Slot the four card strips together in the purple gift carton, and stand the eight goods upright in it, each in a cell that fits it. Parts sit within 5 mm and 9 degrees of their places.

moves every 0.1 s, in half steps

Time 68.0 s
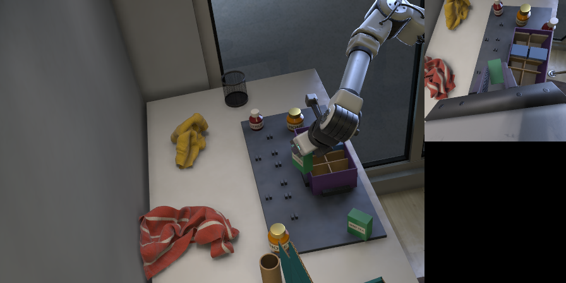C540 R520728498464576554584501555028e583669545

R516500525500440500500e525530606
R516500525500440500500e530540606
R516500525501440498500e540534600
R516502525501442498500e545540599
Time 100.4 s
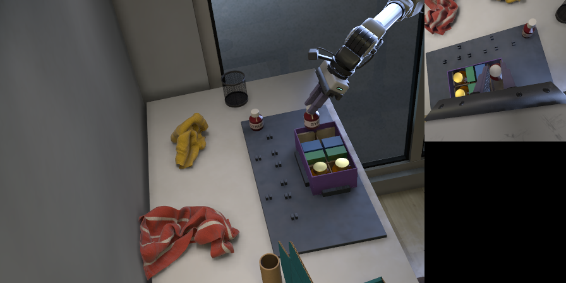C540 R529729536439579494491500600025e628692604

R483506481500496500500
R493506492
hold
hold
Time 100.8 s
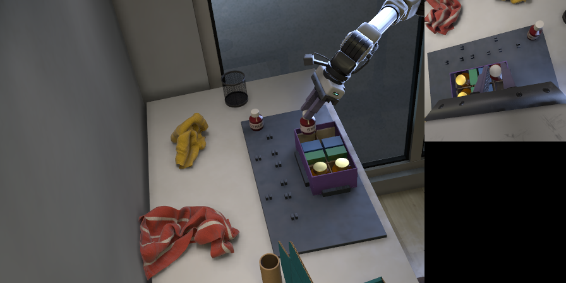C540 R527731533439579493489500599025e625693603

hold
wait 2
R500510500
R498520499
R498526499
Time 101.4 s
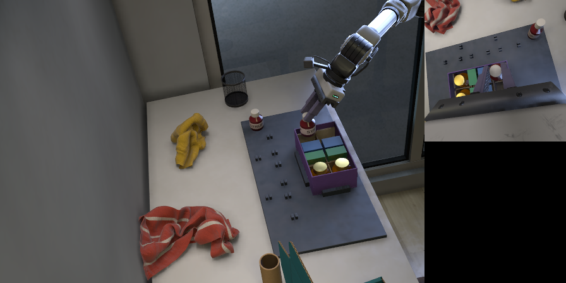C540 R527734533439579493489500599025e625694603

R497528501
R497532501
R498534499
R498536499
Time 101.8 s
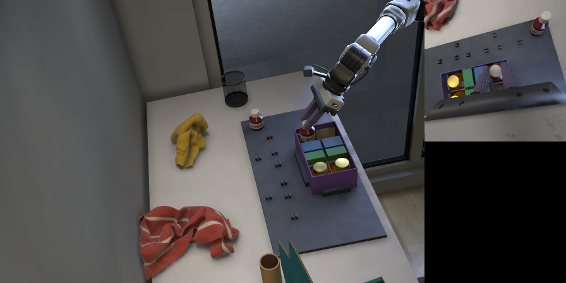C540 R526741533439579493489500599025e624697603

R500540500
R500542500
R500538500
R500528500
